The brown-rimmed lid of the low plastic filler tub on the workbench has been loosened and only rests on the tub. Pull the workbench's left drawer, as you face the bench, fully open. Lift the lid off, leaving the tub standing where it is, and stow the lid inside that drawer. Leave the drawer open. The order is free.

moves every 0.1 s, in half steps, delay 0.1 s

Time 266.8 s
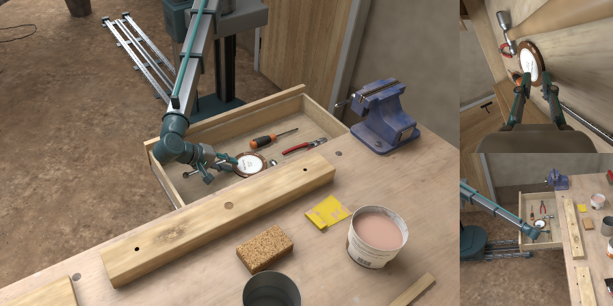C544 R497712453576559528445581480020e456675461

R484438493500504500540
R484410493500506500540
R483390494500506500540
R480376493500506500540
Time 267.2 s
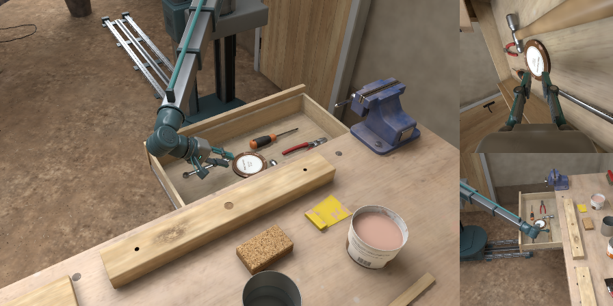C544 R494701451576559526444581481023e453663462

R479372491500506500540
R480382493502506499540
R483398494501504497540
R488424496499504498529
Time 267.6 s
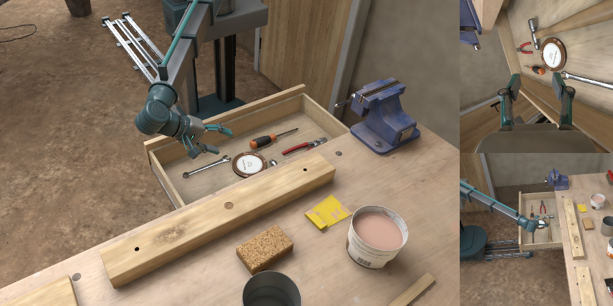C544 R490681450577559523443581483073e450645462

R490446496
R495470498
hold
hold
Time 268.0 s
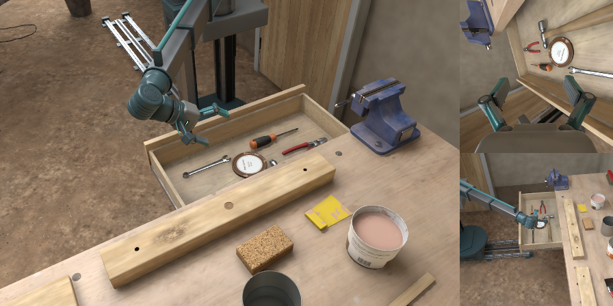C544 R489672450578559522443581484095e449639462

hold
hold
hold
hold
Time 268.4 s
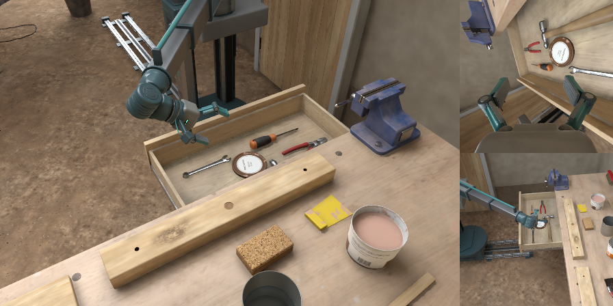C544 R489671449578559522443581484095e449639462

hold
hold
hold
hold
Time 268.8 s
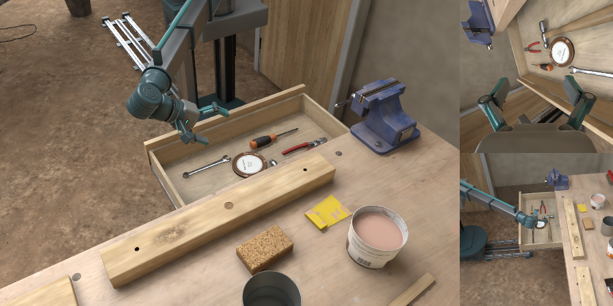C544 R489671449578559522443581484095e449639462

done
